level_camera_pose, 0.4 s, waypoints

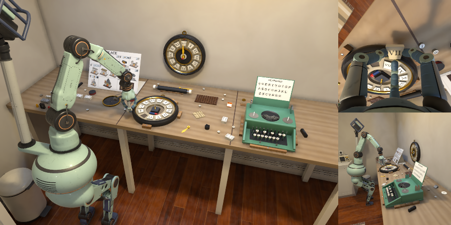R -272 1008 1393, 3 100 3, -9 -3 100, 29, tips 0 -25 147, 23 14 147, -14 8 144. Base. Camera 1858, -1 60 80, 100 2 0
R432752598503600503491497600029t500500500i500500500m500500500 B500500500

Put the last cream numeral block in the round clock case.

R454754594504600504471498596015t500507497i494492497
